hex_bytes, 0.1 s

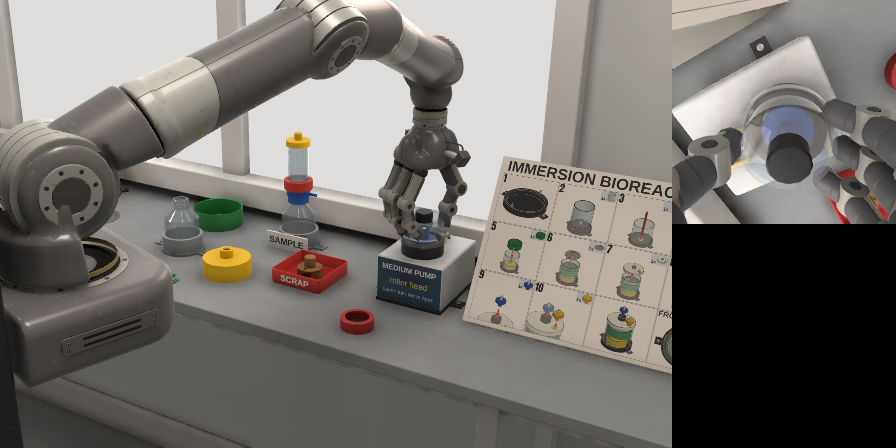R 166 572 1489, 0 100 0, -87 0 -50, 68, tips 0 -43 177, 30 37 177, 0 48 179, -30 36 178. Camera 725, 0 36 93, 100 -1 0

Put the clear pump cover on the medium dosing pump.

80C7FB8018017FB97CA68800800800800800800800800800800800800
